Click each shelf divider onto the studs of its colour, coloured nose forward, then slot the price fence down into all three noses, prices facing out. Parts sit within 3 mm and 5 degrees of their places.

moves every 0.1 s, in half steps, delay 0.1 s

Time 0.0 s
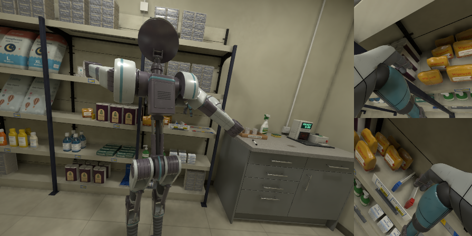C511 R532548584500600500458500591119t521486652i530630654m506630655e617551495 L430530569500600500543500410119t521514652i530370654m506370654e331472514

hold
L503502482494504501500t500497501i500503501m500504500
L506508456484508501500t500493501i500507501m500507500
L495514432473512501500t500490501i500510501m500510500
L473520418467514502500t500489500i500511500m500511500
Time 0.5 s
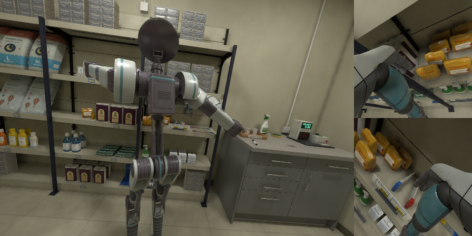C511 R532548584500600499458500591119t521486652i530630654m506630655e617551495 L431531563499600493539494408113t522509653i530376655m506375654e331472514

L442522422467512502500t500490500i500510500m500511500e450508440
L416520439471508501500t500490500i500510500m500511500e438510419
L395518462477504502500t500489500i500510500m500511500e431516403
L386518476484500501500t500488500i500511500m500511500e434522396
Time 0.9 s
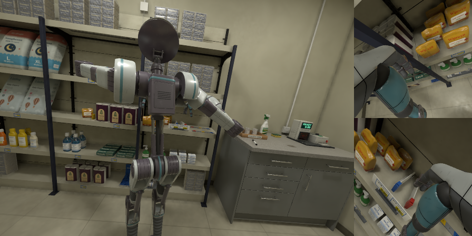C511 R532548584500600500458500591119t521486652i530630654m506630655e617551495 L418536547497596473532475409087t522496653i530389655m506388654e321474502

L385514486488500500500t500488500i500511500m500512500e440518389
L385514493492500500500t500489500i500511500m500512500
L387512495494498501500t500490500i500511500m500512500
L387514493494498501500t500491500i500511500m500511500
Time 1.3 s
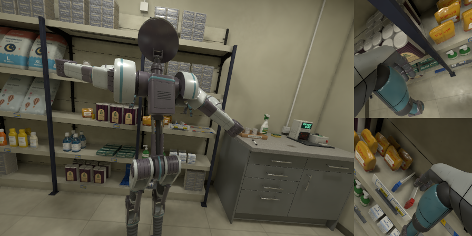C511 R532548584500600500458500591119t521486652i530630654m506630655e617551495 L394539544497594465532468411059t522482653i530403655m506403655e308478480

L385512493t500491500i500511500m500511500e469514396
L385512493t500491500i500506500m500505500e475510397
L386512491500500500500t500491500i500506500m500505500e480512401
L387514485t500496499i500506499m500503499e484514401
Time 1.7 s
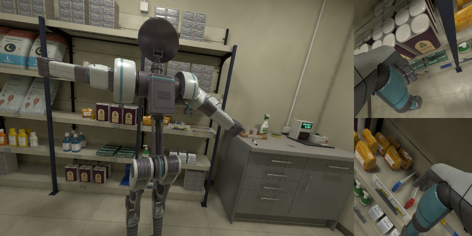C511 R532548584500600500458500591119t521486652i530630654m506630655e617551495 L370541542497593462533465412037t522472653i530414655m506414655e301482458

L387510483502500500500t501480494i500518495m500510497
L388510481504500501500t499500500i500501500m500502500
L388514479506500501500t500496500i500502500m500501500
L389514475508500500500t501487497i500506498m500504499
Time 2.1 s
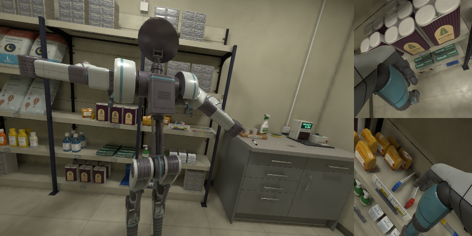C511 R532548584500600500458500591119t521486652i530630654m506630655e617551495 L346544538498593463533466412019t522461651i530424653m506420653e299485438

L389512471508500500500t500504501i500496501m500498501
L390512469510502500500
L390512467512502500500
L391512465512500500500
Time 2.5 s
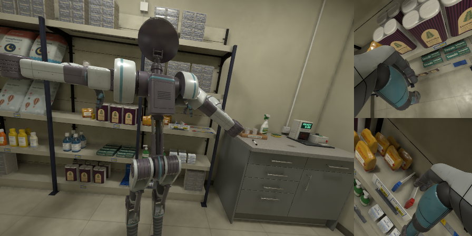C511 R532548584500600500458500591119t521486652i530630654m506630655e617551495 L323547532498595469532471410025t522464652i530419654m506418654e300489418

L391512461512500500500
L392512459514502499500
L392512457516502499500
L392512455516500499500
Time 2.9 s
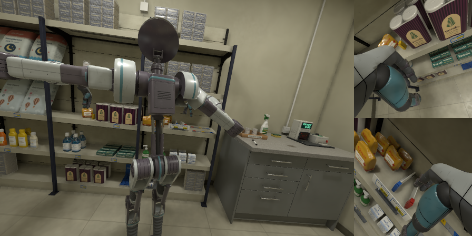C511 R532548584500600500458500591119t521486652i530630654m506630655e617551495 L300549524499598478531480407028t521467653i530418655m506417655e304490400

L394512456516500499500
L395512454518500499500e523502441
Re499502504 L399512454518500499500e522508449
L405512455516500501500
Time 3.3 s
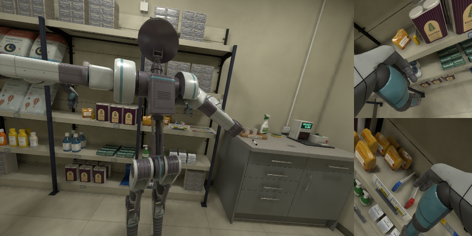C511 R532549584500600499458500591119t521486652i530630654m506630655e617551495 L278552515500599490530490405029t521467653i530418655m506417655e309490387

L421504465514500501500
L440512470510500500500
L465506483508500500500
L485502493504500501500
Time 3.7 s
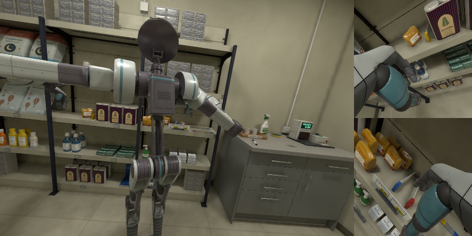C511 R532548584500600500458500591119t521486652i530630654m506630655e617551495 L263554508500600499530499405029t521467653i530418655m506417655e312491380

hold
hold
hold
R502500502498500502500
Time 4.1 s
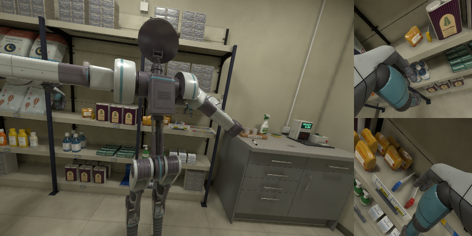C511 R532548584500600500458500591119t521486652i530630654m506630655e617551495 L262554508500600500530500405029t521467653i530418655m506417655e312491379

R514504513491496506500
R532508522484492511500
R555520510485494515500
R571530489489498514500
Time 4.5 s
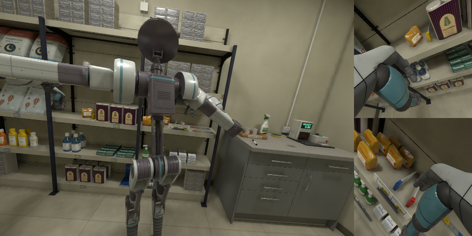C511 R536549587495600492455505589119t521486652i530630654m506630655e617551495 L262554508500600500530500405029t521467653i530418655m506417655e312491379

R571534469496502509500 L500498498
R562530461499504504500
R550526463500504500500
R536522472500504498500
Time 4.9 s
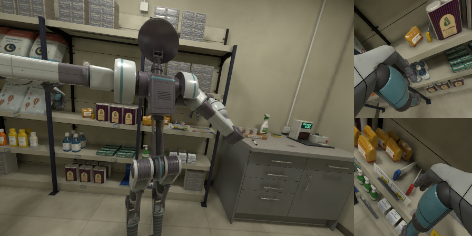C511 R550556581488599489456504590119t521486652i530630654m506630655e612561480 L262554508500600500530500405029t521467653i530418655m506417655e312491379

R519512485
hold
R502500500
hold
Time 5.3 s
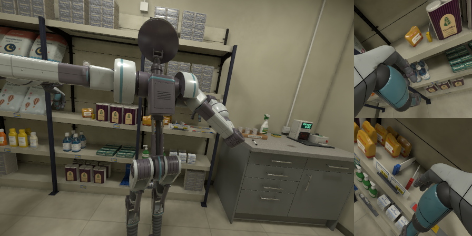C511 R553558578488599490457504590119t521486652i530630654m506630655e610563472 L262554508500600500530500405029t521467653i530418655m506417655e312491379

hold
B506504495
B518511487
B531519478
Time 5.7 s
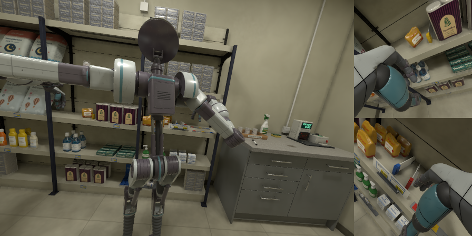C511 R554558577488599490458504591119t521486652i530630654m506630655e609563473 L262553510500600501529501404029t521467653i530418655m506417655e311491380

B541526471
B548530466
B551532463
B549530464
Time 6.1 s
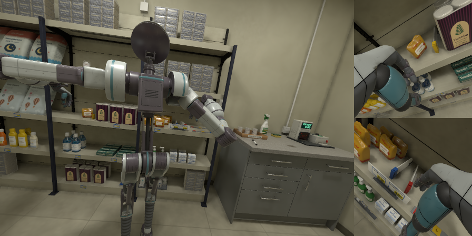C511 R547558582488599491466505594119t521486652i530630654m506630655e596563472 L250554540500600500521500402029t521467653i530418655m506417655e291491403

R504502499 B543527468
B535522474
B524515482
B512507491
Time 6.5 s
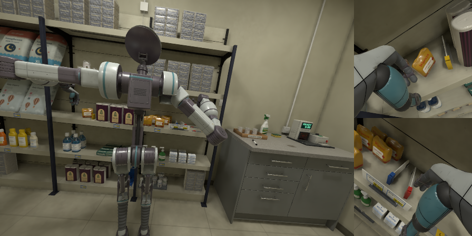C511 R541558587487599492474505596119t521486652i530630654m506630655e579563472 L242555571500600500512500401029t521467653i530418655m506417655e270491433

hold
hold
hold
hold
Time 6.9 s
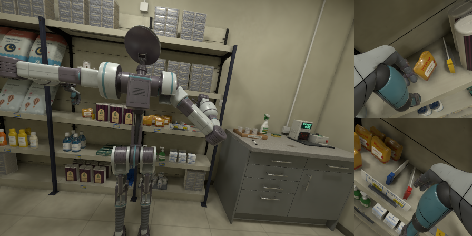C511 R542558586487599492475505597119t521486652i530630654m506630655e577563473 L243553573500600500511500401029t521467653i530418655m506417655e267491438

hold
hold
hold
hold
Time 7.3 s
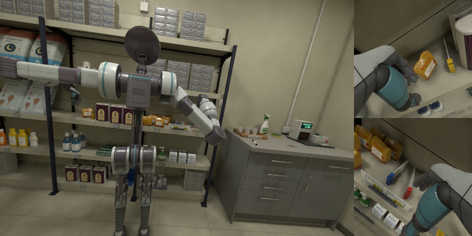C511 R541558587487599492475505597119t521486652i530630654m506630655e577563473 L242554574500600500511500401029t521467653i530418655m506417655e267491438

hold
hold
L497504495510498490500
L496504491524496478500
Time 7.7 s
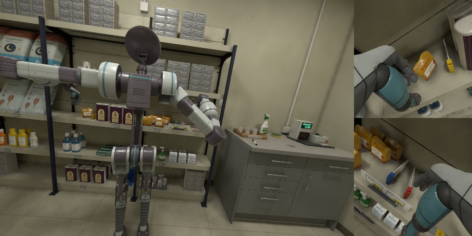C511 R542558587487599492475505597119t521486652i530630654m506630655e577563473 L242554574501600501511501401029t521467653i530418655m506417655e267491438

L497502481534492470500
L502502478541488465500
L510500478544482463500
L522500480543476465500e532530429
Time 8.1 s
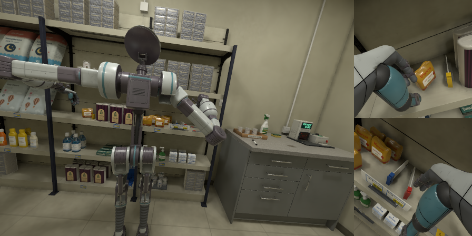C511 R541558587487599492475505597119t521486652i530630654m506630655e577563473 L244554571521594526520522404029t521467653i530418655m506417655e270492429

L549496487536470470500e534524429
L572492497527470475500e527496446
L570490515511480484500e507466483
L557500531495494493500e487454524
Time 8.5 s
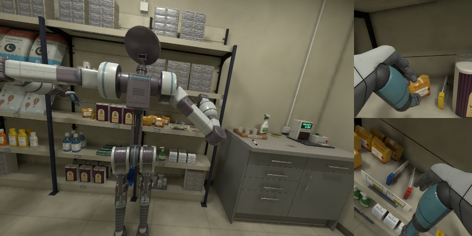C511 R541558586487599492475504597119t521486652i530630654m506630655e577563473 L255552571530580552543537418029t521467653i530418655m506417655e276494416

L547502543488502498500e480462543
L541504553484504499500e475478554
L539516573475506501500
L535520594469506502500
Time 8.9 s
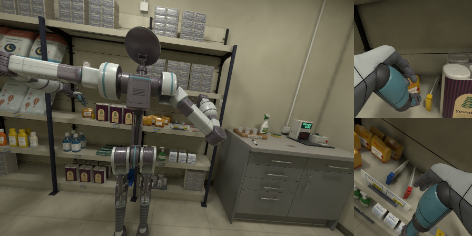C511 R541558587487599492475505597119t521486652i530630654m506630655e577563473 L264553580532584544543528414029t521467653i530418655m506417655e272487423

L529538605469502502500
L523546606473498501500
L517550603476492499500
L514552596476482498500
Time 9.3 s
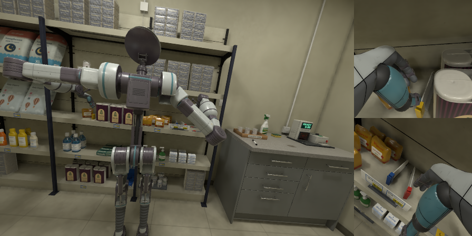C511 R541558587487599492475505597119t521486652i530630654m506630655e577563473 L270561601532592525542510410029t521467653i530418655m506417655e264492448

L513552592477470494500e491528621
L512550586478462490500e498526616
L509534571480454486500
L509528549481450480500
